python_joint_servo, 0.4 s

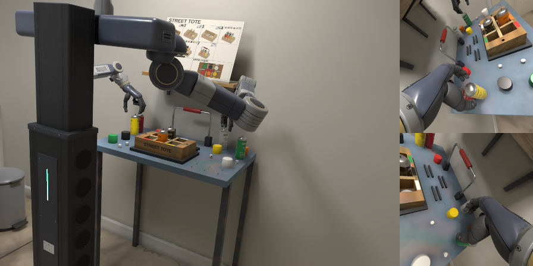R joints 56 70 -73 79 82 -67 -24, 573 -262 154, 0 0 -100, 76 65 0, 59, tips 15 10 124, 24 84 125, 6 84 125, -10 40 66, -21 40 59. L joints 50 71 -70 61 96 -80 -64, 569 274 135, 0 0 -100, -35 94 0, 60, tips 15 -9 124, 24 -84 125, 7 -84 125, -10 -40 66, -22 -39 60. Torso joints 599. Base. Camera -727 -706 460, 88 39 -25, 43 -90 11
right.servo_j([0.981, 1.229, -1.278, 1.383, 1.427, -1.177, -0.422])
right.gripper.move(0.059)
right.move_thumb(0.015, 0.010, 0.124)
right.move_index(0.024, 0.084, 0.125)
right.move_middle(0.006, 0.084, 0.125)
right.move_ring(-0.010, 0.040, 0.066)
right.move_little(-0.021, 0.040, 0.059)
left.servo_j([0.866, 1.239, -1.216, 1.070, 1.684, -1.404, -1.116])
left.gripper.move(0.060)
left.move_thumb(0.015, -0.009, 0.124)
left.move_index(0.024, -0.084, 0.125)
left.move_middle(0.007, -0.084, 0.125)
left.move_ring(-0.010, -0.040, 0.066)
left.move_little(-0.022, -0.039, 0.060)
torso.move(0.599)
base.move(0.000, 0.000, 0.000)

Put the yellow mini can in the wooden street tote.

right.servo_j([0.969, 1.231, -1.220, 1.140, 1.501, -1.202, -0.677])
right.move_thumb(0.015, 0.009, 0.124)
right.move_ring(-0.010, 0.040, 0.065)
left.move_index(0.024, -0.085, 0.125)
left.move_middle(0.006, -0.084, 0.125)
left.move_little(-0.021, -0.039, 0.059)
